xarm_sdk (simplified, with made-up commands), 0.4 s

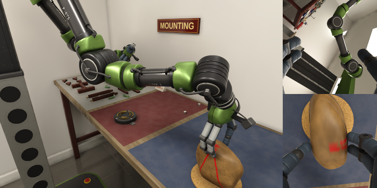R 339 -694 124, -2 0 -100, -100 5 2, 57, tips 0 -39 144, 12 34 146, -12 36 146. L 479 18 283, -65 -76 0, 50 -43 76, 91, tips 0 55 145, 12 -54 146, -12 -54 146. Base. Camera -94 -930 480, 53 76 -38, 81 -59 -4
right.set_servo_cartesian([338.7, -694.3, 124.3, 178.9, -0.3, -92.8])
right.set_gripper_position(382)
right.move_thumb(0.0, -38.8, 144.5)
right.move_index(11.5, 34.2, 146.3)
right.move_middle(-11.5, 35.7, 146.4)
left.set_servo_cartesian([478.5, 18.2, 283.4, 90.3, 40.8, -40.1])
left.set_gripper_position(616)
left.move_thumb(0.0, 54.8, 145.0)
left.move_index(11.5, -53.5, 146.4)
left.move_middle(-11.5, -54.0, 146.3)
base.move(0.0, 0.0, 0.0)

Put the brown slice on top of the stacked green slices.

right.set_servo_cartesian([338.4, -694.2, 124.2, 178.8, -0.3, -92.8])
right.set_gripper_position(601)
right.move_thumb(0.0, -55.6, 145.4)
right.move_index(11.5, 54.0, 146.3)
right.move_middle(-11.5, 53.5, 146.4)
left.set_servo_cartesian([478.6, 18.1, 283.4, 90.3, 40.8, -40.1])
left.set_gripper_position(621)
left.move_thumb(0.0, 55.1, 144.9)
left.move_index(11.5, -53.6, 146.3)
left.move_middle(-11.5, -54.2, 146.1)
base.move(0.0, -0.1, 0.0)
